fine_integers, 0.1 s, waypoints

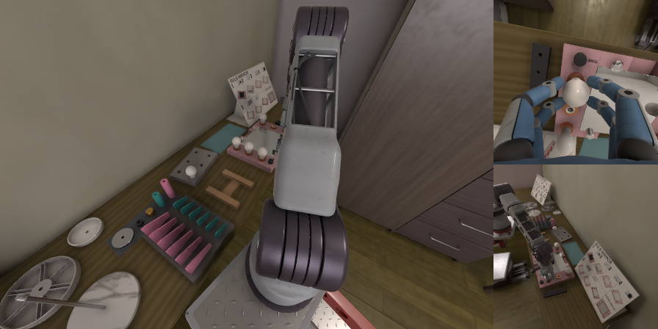R 694 -585 84, 0 0 -100, -40 92 0, 33, tips 18 -25 146, 18 25 146, -18 25 147, -18 -25 146. Base. Camera 296 132 571, 49 -50 -72, -71 -70 0
69441,-58492,8388,6379,-30742,-59,3331,1835,-2451,14638,1842,2480,14630,-1842,2483,14652,-1842,-2534,14615,0,0,0

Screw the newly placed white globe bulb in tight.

69485,-58462,8470,2929,-31288,20,2375,1835,-1989,14540,1842,1854,14529,-1842,1813,14552,-1842,-1911,14514,27,7,-8
